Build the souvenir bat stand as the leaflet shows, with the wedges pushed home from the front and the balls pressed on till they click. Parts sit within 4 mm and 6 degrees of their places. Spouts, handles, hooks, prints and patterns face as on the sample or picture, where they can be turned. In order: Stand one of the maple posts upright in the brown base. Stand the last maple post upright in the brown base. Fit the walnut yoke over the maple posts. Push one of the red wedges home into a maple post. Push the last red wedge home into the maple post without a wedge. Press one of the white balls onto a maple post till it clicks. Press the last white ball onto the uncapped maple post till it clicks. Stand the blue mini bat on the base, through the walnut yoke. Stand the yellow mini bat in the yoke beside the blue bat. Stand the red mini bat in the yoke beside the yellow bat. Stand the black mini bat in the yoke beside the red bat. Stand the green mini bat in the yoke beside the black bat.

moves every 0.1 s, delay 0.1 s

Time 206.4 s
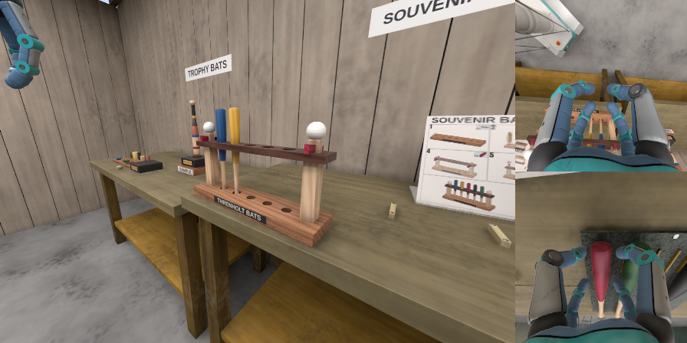C515 R667550310489598486513487402059t500464623i536500623m500536623r464500623e640463263 L423486310500600503402501479027t500520623i521500623m500479623r479500623e377448254 E488515

hold
hold
R500499500
Rt500504500i496500500m500496500r504500500
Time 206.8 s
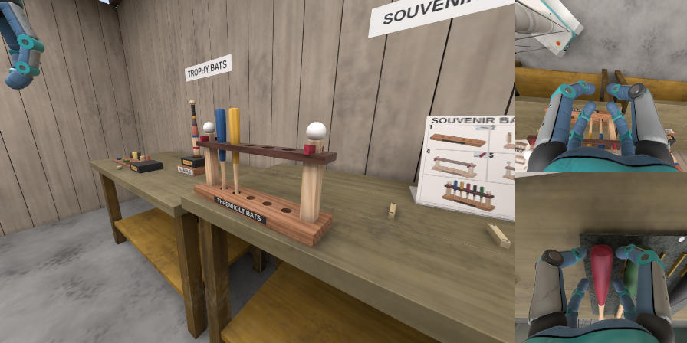C515 R667551310489598486513488402059t500464623i536500623m500536623r464500623e640463263 L423486310500600503402501479027t500520623i521500623m500479623r479500623e377448254 E488515

Rt500505500i495500500m500495500r505500500
Rt500505500i495500500
Rt500505500i495500500m500495500r505500500
Rt500505500i495500500m500495500r505500500
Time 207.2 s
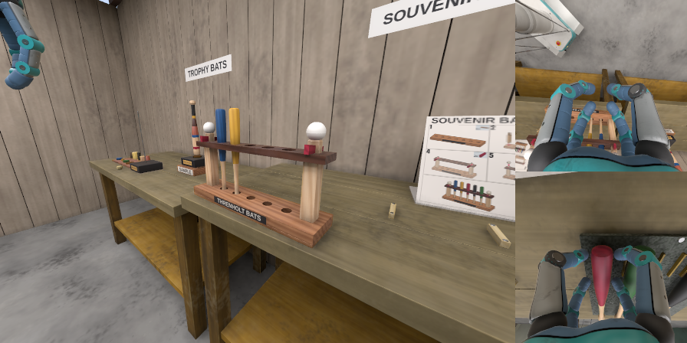C515 R667551310489598486513488402051t500468623i532500623m500532623r468500623e640464263 L423486310500600503402501479027t500520623i521500623m500479623r479500623e377448254 E488515

Rt500505500i495500500m500495500
Rt500505500i495500500m500495500r505500500
Rt500499500i500500499m500495500r505500500
Rt500499500i501500500m500495500
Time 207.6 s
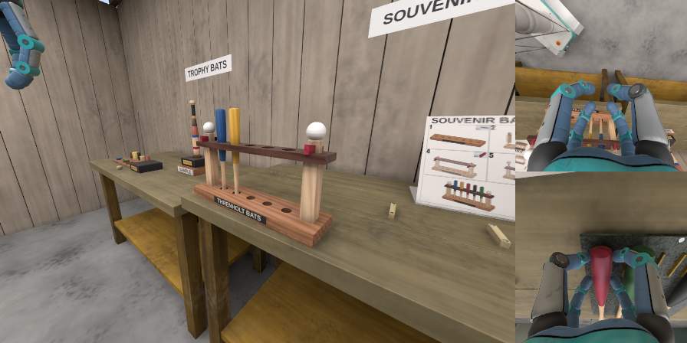C515 R667551310489598486513488402042t500473623i529500623m500527623r473500623e640464263 L423486310500600503402501479027t500520623i521500623m500479623r479500623e377448254 E488515

Rt500502500i498500500m500499500r501500500
Rt500508498i491500498m500494498r505500498
Rt500511496i485500495m500488495r511500495
Rt500512495i483500494m500484493r515500494
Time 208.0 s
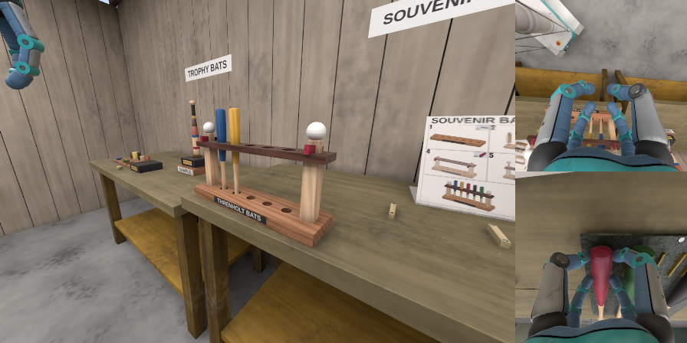C515 R667551310489598486513487402040t500473624i528500623m500526624r475500623e640464263 L423486310500600503402501479027t500520623i521500623m500479623r479500623e377448254 E488515

hold
hold
R500488499
R498475499
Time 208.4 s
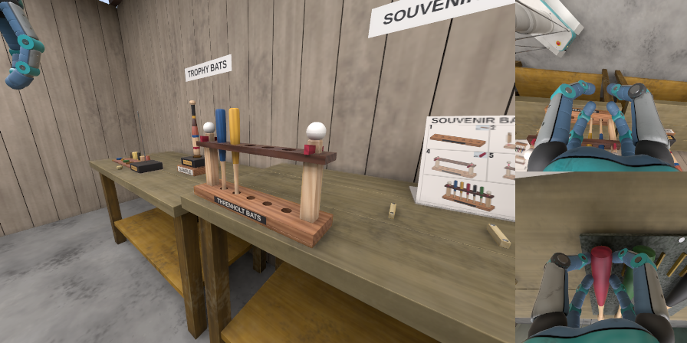C515 R667551310489598486513487402038t500474623i527500623m500525623r475500623e640463262 L423486310500600503402501479027t500520623i521500623m500479623r479500623e377448254 E488515

R487461501503499499500
R473454504506498499500
R459455506510497498500
R449461507512497498500
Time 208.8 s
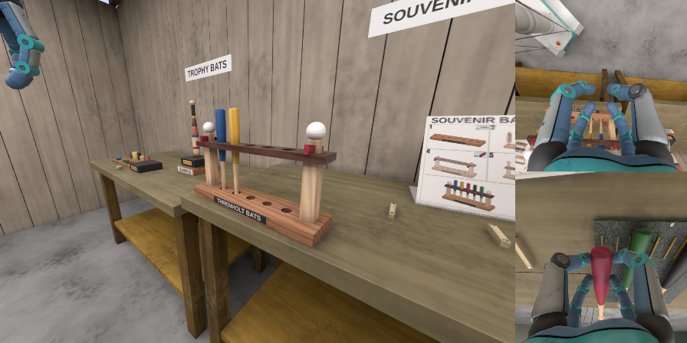C515 R659534312491599492515494401038t500474623i527500623m500525623r475500623e642455249 L423486310500600503402501479027t500520623i521500623m500479623r479500623e377448254 E488515

R446465507513497498500
R444466508513496497500
R444466508513496497500e500497483
R445466508513497497500e500500490
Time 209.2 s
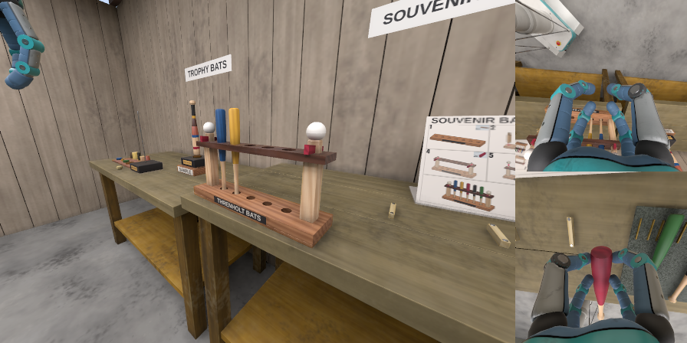C515 R639521316495599510519510402038t500474623i527500623m500525623r475500623e642451240 L423486310500600503402501479027t500520623i521500623m500479623r479500623e377448254 E488515

R445466508512497497500e500500497
R445466508512496497500e500500505
R445466508512496496500e500500512
R446466508512497496500
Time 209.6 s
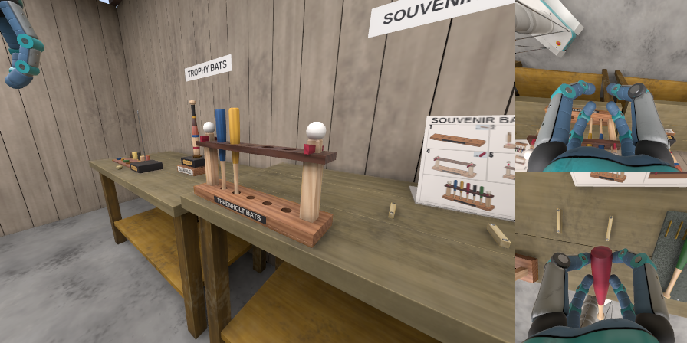C515 R612504321501595531527530408038t500474623i527500623m500525623r475500623e642451240 L423486310500600503402501479027t500520623i521500623m500479623r479500623e377448254 E488515

R446467508513497496500
R445467509513497495500
R446466508512497495500
R446466508512497495500
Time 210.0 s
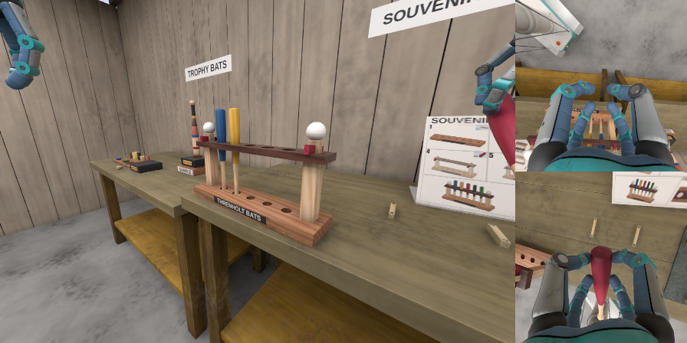C515 R591492325505588547533543416038t500474623i527500623m500525623r475500623e640450250 L423486310500600503402501479027t500520623i521500623m500479623r479500623e377448254 E488515

R446467509512497495500
R446467509512497495500e468488553
R447466509513497495500t500510497m499484493r515500494
R446466508513497494500
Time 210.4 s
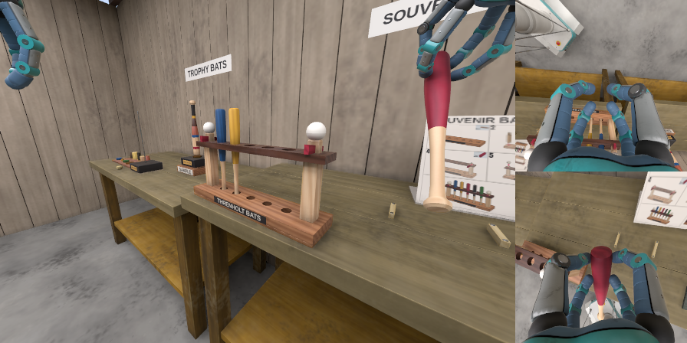C515 R567477330509577563540555427038t500474623i527500623m500525623r475500623e630447273 L423486310500600503402501479027t500520623i521500623m500479623r479500623e377448254 E488515

R445467509513498494500
R445468511513498494500m499484493e445481535
R445469512513498493500t500510496m499484493e444474523
R446470513513498493500m499484493e444468510
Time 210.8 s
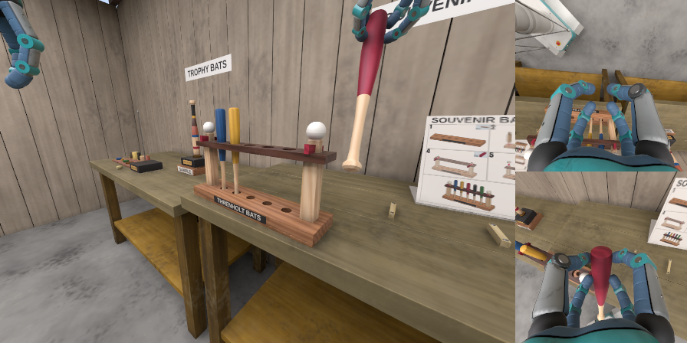C515 R540461336514560579549565442038t500474623i527500623m500525623r475500623e601435294 L423486310500600503402501479027t500520623i521500623m500479623r479500623e377448254 E488515

R446472517513498493500m499484493e444471505
R446476521514498493500i485501494m498484493e444482506
R446482527514498493500i485501494m498484493e444493508
R449489534514498493500i485501494m498484493e447502508
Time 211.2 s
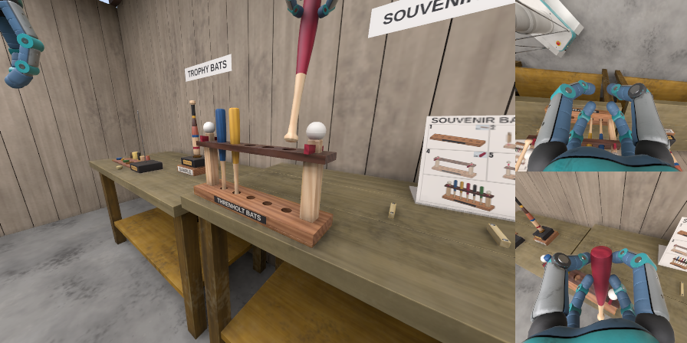C515 R519450344517544588557569455038t500474623i527500623m500525623r475500623e582427296 L423486310500600503402501479027t500520623i521500623m500479623r479500623e377448254 E488515

R456499541514498493500i485501494m498484493e452510509
R463507544513499493500m498484493e458517510
R474509537509499495500m498484493e468516508
R483507524506499497500m498484493
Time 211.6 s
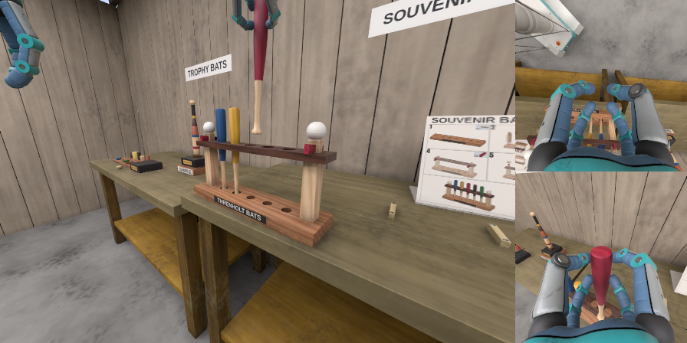C515 R499449361519523595565570470038t500474623i527500623m500525623r475500623e560431300 L423486310500600503402501479027t500520623i521500623m500479623r479500623e377448254 E488515

R493503511m498484493
Ri485501495m498484493
Ri485501495m498484493
Ri485501495m498484493
